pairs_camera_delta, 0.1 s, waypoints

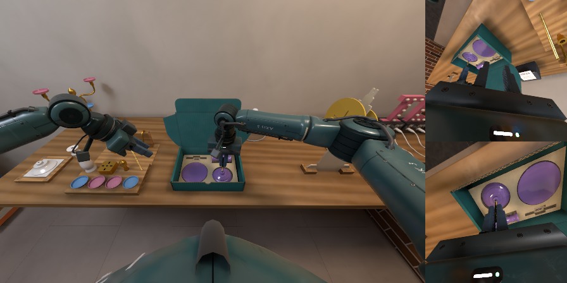R 41 83 552, 0 75 66, -99 -11 12, 5. L -219 28 469, 41 45 79, -57 -55 61, 30. Base. Head 0 41. Camera 525, 0 -75 -66

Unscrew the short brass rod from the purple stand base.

R: position x=+1 y=+2 z=+1 rotation rx=+0.0 ry=-24.8 rz=-21.8 grip=-5 | L: position x=+0 y=+0 z=+0 rotation rx=+0.0 ry=-0.1 rz=+0.5 | base forward=+0 left=+0 turn_left=+0.0 | head pan=+0.2 tilt=-0.1
